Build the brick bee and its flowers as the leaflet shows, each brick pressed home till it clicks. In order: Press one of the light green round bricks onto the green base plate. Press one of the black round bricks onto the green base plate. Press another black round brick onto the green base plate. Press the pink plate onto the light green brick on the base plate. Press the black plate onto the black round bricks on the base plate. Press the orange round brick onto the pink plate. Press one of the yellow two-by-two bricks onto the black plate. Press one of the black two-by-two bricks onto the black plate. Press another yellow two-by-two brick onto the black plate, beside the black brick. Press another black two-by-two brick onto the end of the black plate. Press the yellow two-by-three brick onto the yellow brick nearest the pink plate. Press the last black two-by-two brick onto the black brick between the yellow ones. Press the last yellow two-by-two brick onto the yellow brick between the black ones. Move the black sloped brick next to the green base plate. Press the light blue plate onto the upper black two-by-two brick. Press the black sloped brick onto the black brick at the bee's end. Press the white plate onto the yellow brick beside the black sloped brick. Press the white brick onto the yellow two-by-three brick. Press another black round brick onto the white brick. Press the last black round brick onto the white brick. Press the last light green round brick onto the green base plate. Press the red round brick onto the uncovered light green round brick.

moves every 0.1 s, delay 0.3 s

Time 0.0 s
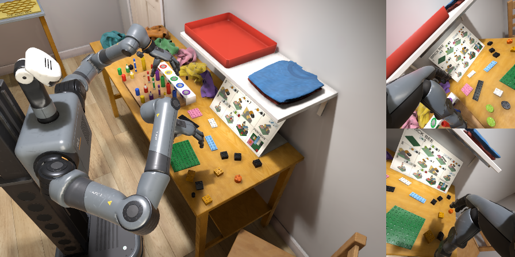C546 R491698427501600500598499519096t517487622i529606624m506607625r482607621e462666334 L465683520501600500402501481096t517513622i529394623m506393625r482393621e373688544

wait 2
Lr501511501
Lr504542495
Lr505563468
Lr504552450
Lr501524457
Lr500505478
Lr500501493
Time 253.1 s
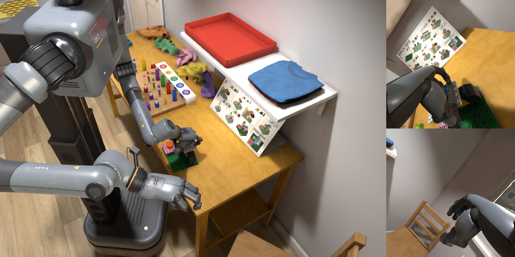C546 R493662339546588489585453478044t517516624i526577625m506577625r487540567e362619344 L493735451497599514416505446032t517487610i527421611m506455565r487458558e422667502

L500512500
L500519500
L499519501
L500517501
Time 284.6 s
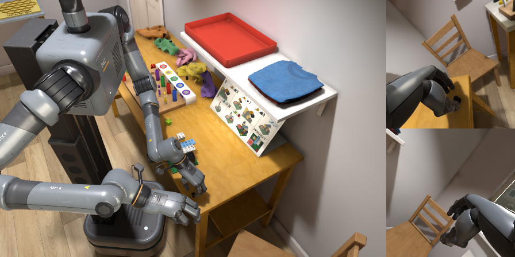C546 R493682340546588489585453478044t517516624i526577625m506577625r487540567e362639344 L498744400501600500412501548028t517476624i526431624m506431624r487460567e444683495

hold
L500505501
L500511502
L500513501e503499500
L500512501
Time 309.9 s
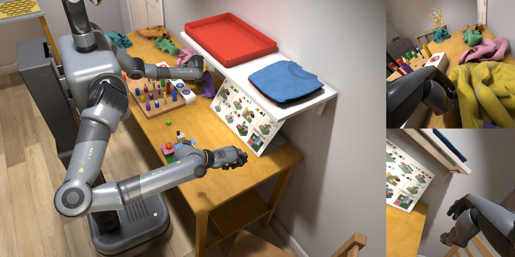C546 R536702402545588513585453523044t517516624i526577625m506577625r487540567e420659341 L489750608514595528588500452021t517472624i525434625m506434625r487460566e426691541

Lt500495500i500505500m500505500
Lt500499500i500502500m500501500
L500500500t501492497i500503498m500503498r500500499
Lt501485494i500506497m500505496r500500497
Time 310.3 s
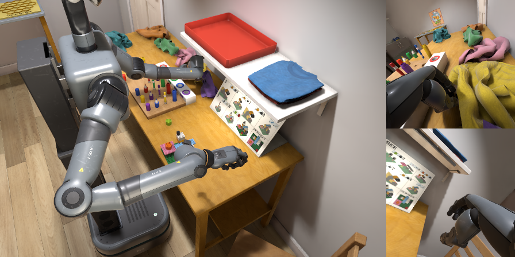C546 R536702402545588513585453523044t517516624i526577625m506577625r487540567e420659341 L489750608514595527588500452011t517467624i525439625m506440625r487460566e426691541

L500497500t502481493i499509497m500508496
L500494500r500500497
L500491500t502484494i499509497r500500497
L500490500m500509496r500500497
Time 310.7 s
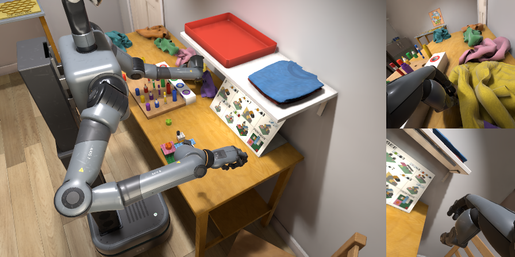C546 R536702402545588513585453523044t517516624i526577625m506577625r487540567e420659341 L488750608514595527588500452007t517464623i525440624m506441624r487460565e425692541

L500493500r500500497
hold
Lr500499497
hold
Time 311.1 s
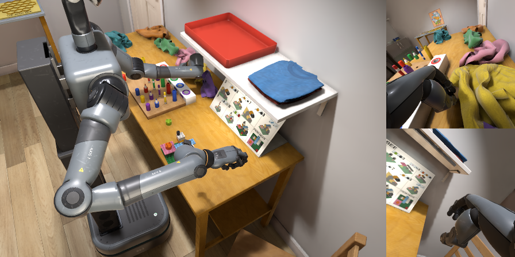C546 R536702402545588513585453523044t517516624i526577625m506577625r487540567e420659341 L488746607514595527588500452006t517463623i525441625m506440624r487460561e425692541

L500500500500501500500
L499497497500505500500r500499499e490504503
L499495495500510500500
L498494492500514500500
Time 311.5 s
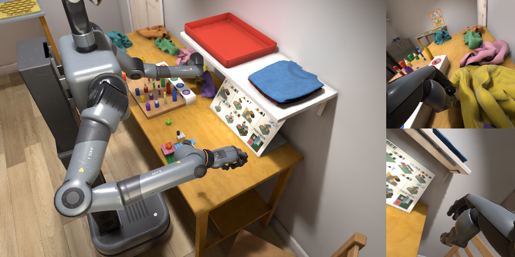C546 R536702402545588513585453523044t517516624i526577625m506577625r487540567e420659341 L488746607514595527588501452006t517463623i525441624m506440624r487459558e425692541

L498493490500517500500
L498493490500519500500
L499493490500519500500
L499494490500519500500
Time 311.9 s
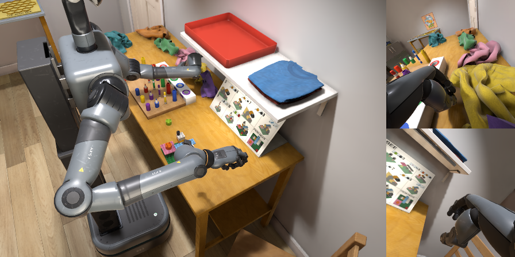C546 R536702402545588513585453523044t517516624i526577625m506577625r487540567e420659341 L488744605519595525579501438006t517463623i525441624m506440624r487458557e415696542

L498494489499519500500
L498494489499519500500e472503506
L499494490500519499500e473500507
L499494490500519499500e475499506
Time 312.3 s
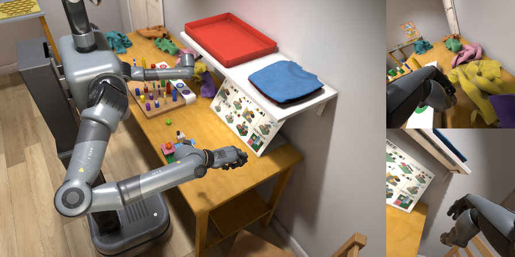C546 R536702402545588513585453523044t517516624i526577625m506577625r487540567e420659341 L488741600525595519558501418006t517463623i525441624m506440624r487458557e403699542

L499494489500519500500
L499494489500519500500
L499493489499519500500
L499493489500519500500
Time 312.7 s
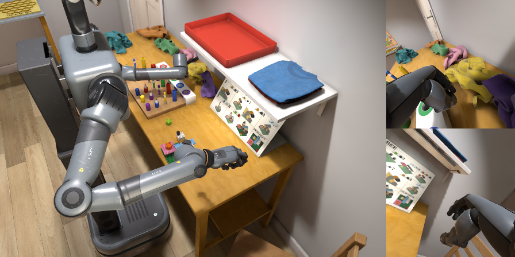C546 R536702402545588513585453523044t517516624i526577625m506577625r487540567e420659341 L488739596529595512535501407006t517463623i525441624m506440624r487458557e395699544

L499493488500519500500
L499494488499519500500
L499493488499519500500e481491511
L499492487500519500500e481489512
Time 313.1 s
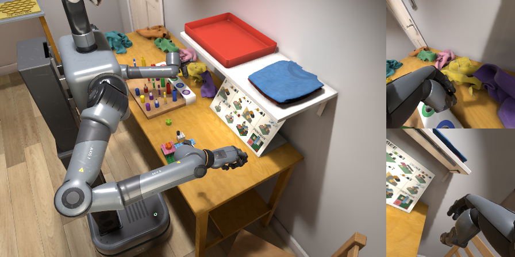C546 R536702402545588513585453523044t517516624i526577625m506577625r487540567e420659341 L487736590531595502504501400006t517463623i525441624m506440624r487458557e383697547

L499492486500519500500
L499491485500519500500
L499491484500519500500
L499490482500519500500
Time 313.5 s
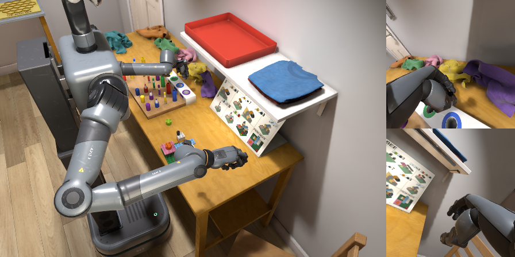C546 R536702402545588513585453523044t517516624i526577625m506577625r487540567e420659341 L487732584530595493475501403006t517463623i525441624m506440624r487458557e375693552

L499489479499519500500
L499487476499519500500
L499486473500519501500e492485513
L499486470500519501500t502485495i499509497r500499499e494484514
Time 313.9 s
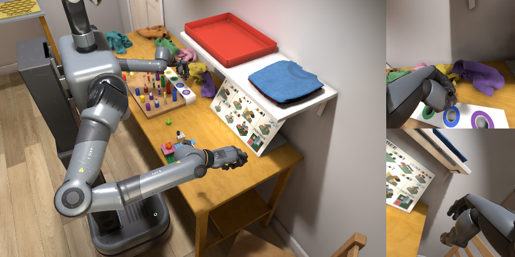C546 R536702402545588513585453523044t517516624i526577625m506577625r487540567e420659341 L486728576526595486449501414006t517463623i525441624m506440624r487458557e369688556

L499487469500519500500
L499490471500519500500
L499493472500519500500
L500495473500519500500
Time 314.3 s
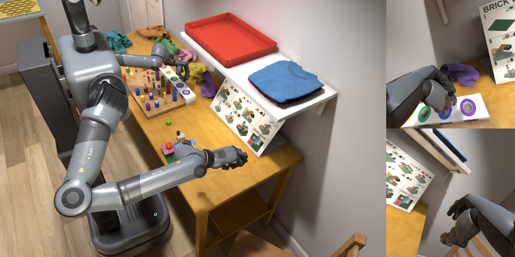C546 R536702402545588513585453523044t517516624i526577625m506577625r487540567e420659341 L486723565521596480429501430006t517463623i525441624m506441624r486458557e367683560

L501497474500519500500
L501499474500519500500
L501501473500519500500
L501503472500519501500
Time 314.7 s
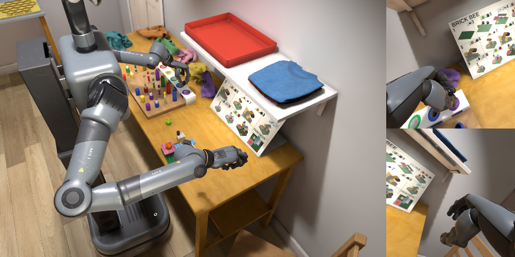C546 R536702402545588513585453523044t517516624i526577625m506577625r487540567e420659341 L485720552514596476412501453006t517464623i525441624m506441624r486457556e366678564

L501504471500519500500
L501505468500519500500
L501505465500519500500
L502504462500519500500
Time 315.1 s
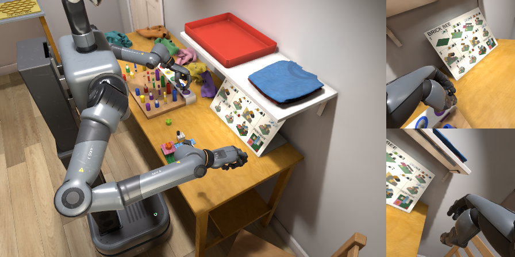C546 R536702402545588513585453523044t517516624i526577625m506577625r487540567e420659341 L486720539505596473401501483006t517464623i525441624m506441624r486457556e371674568

L502502460500519500500
L501501457500519500500
L501500454500519500500
L501498452500519499500
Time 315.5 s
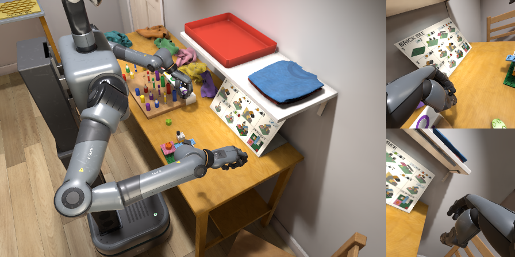C546 R536702402545588513585453523044t517516624i526577625m506577625r487540567e420659341 L486722525499596473400501509006t517464623i525441624m506441624r486457556e377675570

L501497451500519499500
L501496450500519500500
L501495449501519500500
L501495451501518500500
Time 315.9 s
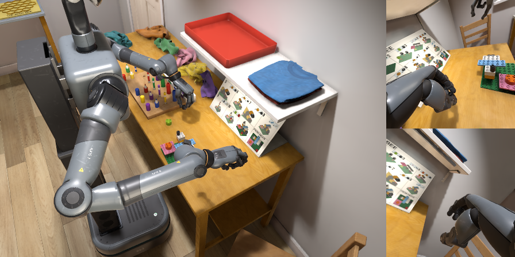C546 R536702402545588513585453523044t517516624i526577625m506577625r487540567e420659341 L486722503491597476408501540006t517464623i525441624m506441624r486457556e392680568

L501496455500516499500
L500498463499513499500
L500500473500510500500
L499500485500506500500
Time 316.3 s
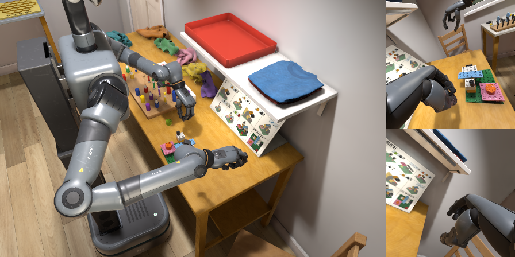C546 R536702402545588513585453523044t517516624i526577625m506577625r487540567e420659341 L487721481485597481423500564006t517464623i525441624m506441624r486457556e408683562

L500500495
hold
hold
hold
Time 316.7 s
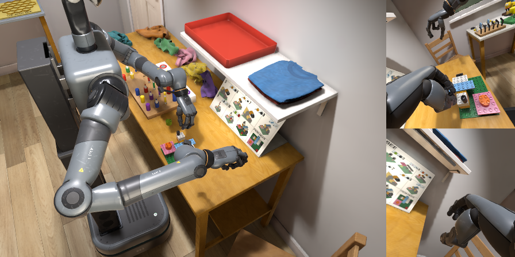C546 R536702402545588513585453523044t517516624i526577625m506577625r487540567e420659341 L487721471483597483431501573006t517464623i525441624m506441624r486457556e414684559

L496503499499500498500
L493507498498500497500
L493510498498500497500
L496511499
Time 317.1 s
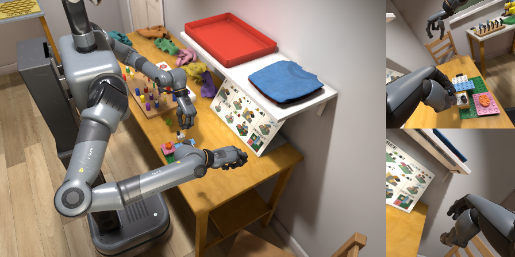C546 R536702402545588513585453523044t517516624i526577625m506577625r487540567e420659341 L487721471483597482431501573006t517464623i525441624m506441624r486457556e413685559

L499512500499500499500
L500511500
L500507500
hold
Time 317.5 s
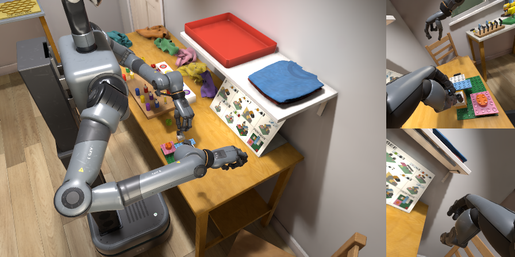C546 R536702402545588513585453523044t517516624i526577625m506577625r487540567e420659341 L484725471487597481432505573006t517464623i525441624m506441624r486457556e410686559

hold
L500501500
hold
hold
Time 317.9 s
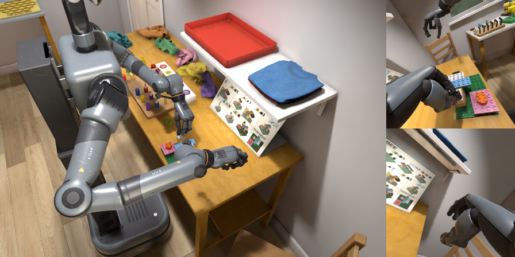C546 R536702402545588513585453523044t517516624i526577625m506577625r487540567e420659341 L485728471487597480432506573006t517464623i525441624m506441624r486457556e409687559

L499501499
L498501499
L499501498
L501501499
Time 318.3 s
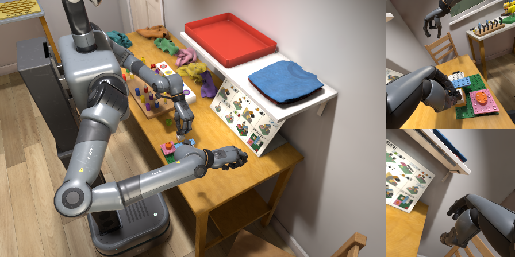C546 R536702402545588513585453523044t517516624i526577625m506577625r487540567e420659341 L485728471487597480432506573006t517464623i525441624m506441624r486457556e409687559

L502501500
L502501502
L501501503
L499501503
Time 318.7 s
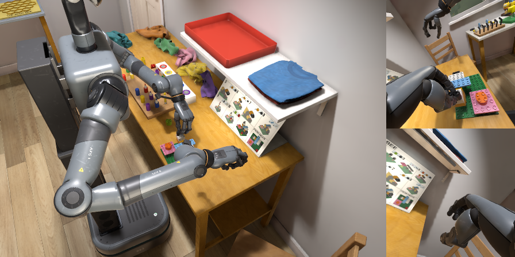C546 R536702402545588513585453523044t517516624i526577625m506577625r487540567e420659341 L484728470487597480432506573006t517464623i525441624m506441624r486457556e409687558

L498501501
L499503499
L500507497
L501510497
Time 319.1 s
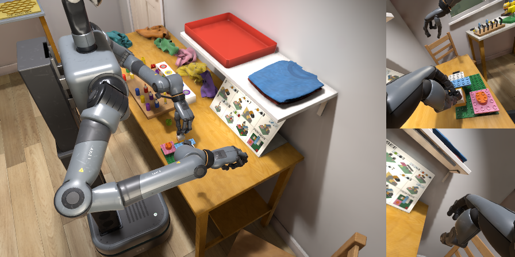C546 R536702402545588513585453523044t517516624i526577625m506577625r487540567e420659341 L484728471487597480432506573006t517464623i525441624m506441624r486457556e408687559

L500509498
L500507500
L500504500
L499501501
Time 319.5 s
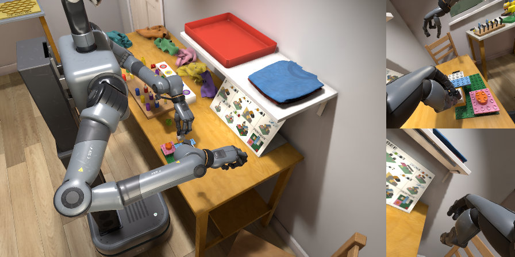C546 R536702402545588513585453523044t517516624i526577625m506577625r487540567e420659341 L485729470488597480432507573006t517464623i524442624m506441624r486457556e409687558

hold
L499501501
hold
hold
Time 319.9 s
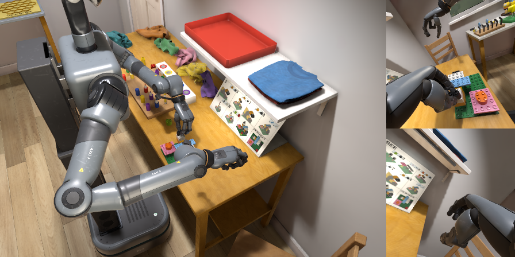C546 R536702402545588513585453523044t517516624i526577625m506577625r487540567e420659341 L485729470487597480432506573006t517464623i525442624m506441624r486457556e408687558

L500500500t501489496i500506497m500507497
Lt500496499i500502499m500502499
Lt500501500i500499500m500499500
Lt500501500i500499500m500498500
Lt500502500i500498500m500498500
L500499500t500502500i500498500m500498500
L500495500t500506500i501494500m500494500r500501502
L500490500t500511500i501489500m500488500r500501505
L500485500t500515500i501485500m500485500r500501505
L501482503m500490500r500501505
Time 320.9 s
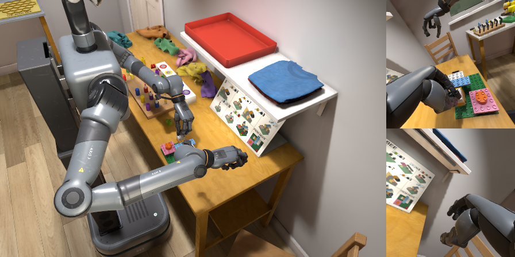C546 R536702402545588513585453523044t517516624i526577625m506577625r487540567e420659341 L484729470487597480432506573012t517467623i525439624m506438624r486457556e408687558

L504486515501502499500r500501505
L507492529503504498500r500501504
L504501542504506498500r500501503
L497507548505508497500
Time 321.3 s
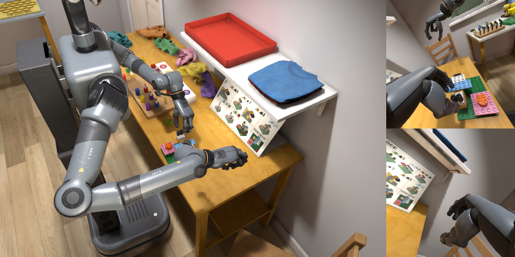C546 R536702402545588513585453523044t517516624i526577625m506577625r487540567e420659341 L485723471487597480432506573040t517481623i526425624m506424624r487458562e410686560

L487512548505510495500
L479516545505511495500r500500501
L472521539505511495500
L469525531505510495500
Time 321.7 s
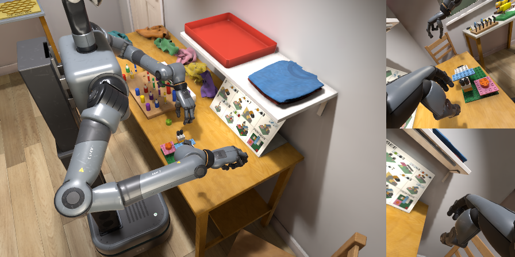C546 R536702402545588513585453523044t517516624i526577625m506577625r487540567e420659341 L485723490490599488440504580044t517483623i526423624m506423624r487460566e403675570

L469529522505509496500
L472531515504508496500
L481527508502505497500
L490521503502503498500
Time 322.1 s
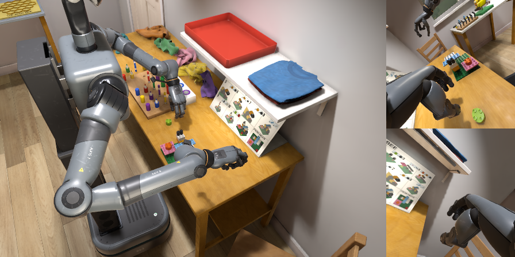C546 R536702402545588513585453523044t517516624i526577625m506577625r487540567e420659341 L473733506497600496453502588044t517483623i526423624m506423624r487460567e389668575

L497512500501502499500
hold
hold
L500500500
